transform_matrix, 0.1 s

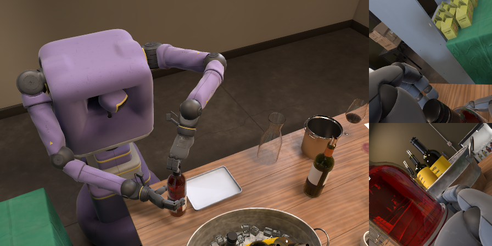R 590 136 866, 11 99 -1, 99 -11 1, 63, tips 17 2 105, 26 81 106, 7 81 106. L 593 132 1049, -1 0 -100, -72 70 1, 32, tips 17 -16 105, 26 -64 107, 7 -64 107. Camera 1294 -177 1948, -66 32 -68, 43 90 0
right matrix: -0.013 0.994 0.106 0.590 0.012 -0.106 0.994 0.136 1.000 0.014 -0.010 0.866; gripper: 0.063; thumb: 0.017 0.002 0.105; index: 0.026 0.081 0.106; middle: 0.007 0.081 0.106
left matrix: -0.697 -0.717 -0.007 0.593 -0.717 0.697 0.003 0.132 0.002 0.007 -1.000 1.049; gripper: 0.032; thumb: 0.017 -0.016 0.105; index: 0.026 -0.064 0.107; middle: 0.007 -0.064 0.107

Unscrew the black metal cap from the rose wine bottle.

right matrix: -0.014 0.994 0.107 0.590 0.012 -0.107 0.994 0.135 1.000 0.015 -0.011 0.866; gripper: 0.049; thumb: 0.019 0.042 0.099; index: 0.026 0.053 0.101; middle: 0.007 0.065 0.105
left gripper: 0.024; thumb: 0.017 -0.017 0.105; index: 0.026 -0.060 0.107; middle: 0.007 -0.057 0.107
